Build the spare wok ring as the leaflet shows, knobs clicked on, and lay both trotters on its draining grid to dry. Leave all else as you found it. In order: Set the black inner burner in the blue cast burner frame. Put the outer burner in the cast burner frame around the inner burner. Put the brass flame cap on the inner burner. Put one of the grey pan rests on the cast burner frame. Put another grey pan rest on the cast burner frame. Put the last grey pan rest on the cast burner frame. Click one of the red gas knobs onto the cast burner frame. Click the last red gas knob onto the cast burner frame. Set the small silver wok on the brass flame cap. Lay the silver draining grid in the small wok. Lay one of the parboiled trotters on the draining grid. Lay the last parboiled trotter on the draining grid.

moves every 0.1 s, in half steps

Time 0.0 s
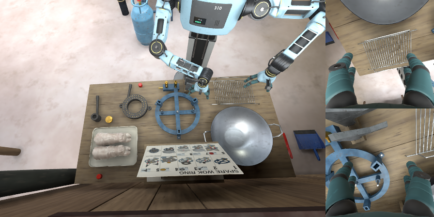C569 R546736366500600500597500475112t519434631i519566631m481566631r481434631e481672406 L629711365500600500403500525111t519566631i519434631m481434631r481566631e676632421

R498498502 L498498502
B501497502
B505489506
B511479512
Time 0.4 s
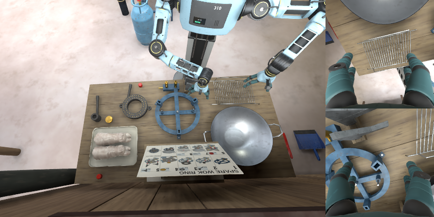C569 R545736366499600500597501477112t519434631i519566631m481566631r481434631e480672406 L628711366499600500403499524111t519566631i519434631m481434631r481566631e675632421

B517469519
B522460524
B525452528
B528447531
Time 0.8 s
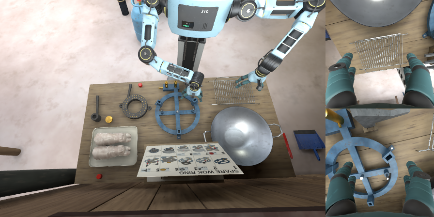C569 R532736359500600500599500484112t519434631i519566631m481566631r481434631e466672396 L615711366500600500401500516111t519566631i519434631m481434631r481566631e660632424

B530443534
B532442535
B531442535
B530445533
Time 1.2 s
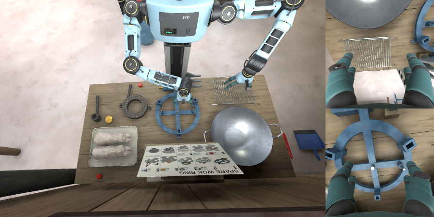C569 R516736350500600500600500494112t519434631i519566631m481566631r481434631e447672380 L598711365500600500400500506111t519566631i519434631m481434631r481566631e637632428

R500500502 B527449530
B524456527
B519463522
B515472517
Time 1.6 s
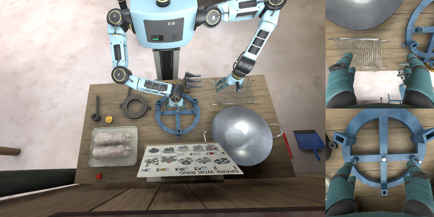C569 R505736342500600500600500502112t519434631i519566631m481566631r481434631e434672365 L585711363500600500400500498111t519566631i519434631m481434631r481566631e619632429

B509482511
hold
hold
hold
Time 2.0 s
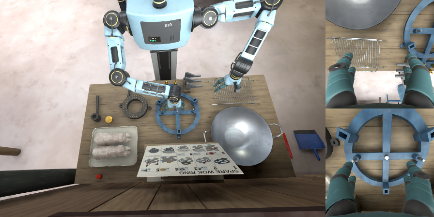C569 R504736341500600500600500503112t519434631i519566631m481566631r481434631e431672362 L584711363500600500400500497111t519566631i519434631m481434631r481566631e614632429

R490498502500502500500t500512500i500488500m500488500r500512500 L502500498500492500500t500488500i500512500m500512500r500488500 B500499501
R469498499500504500500 L495500489504482499500
R438498497500510500500t500511500i500489500m500489500r500511500 L491500479506464501500t500489500i500511500m500511500r500489500
R413498497500516500500t500510499i500490499m500490499r500510499 L492502475509446502500t500497500i500506501m500506501r500494501
